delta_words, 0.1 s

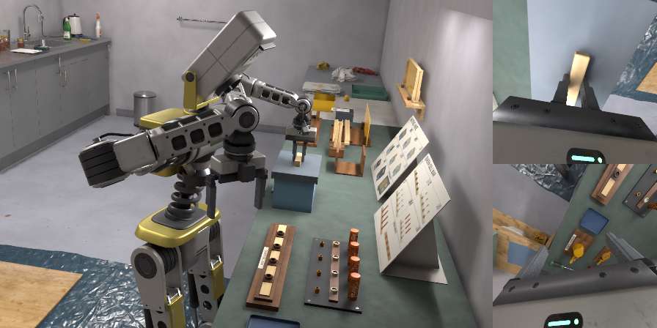R 6 482 1055, 0 100 0, 85 0 53, 110. L 240 643 1888, 0 100 0, -98 0 19, 22. Base. Camera 810, 2 34 94, 100 -6 0

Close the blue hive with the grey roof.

R right 0 L down 1 open 14
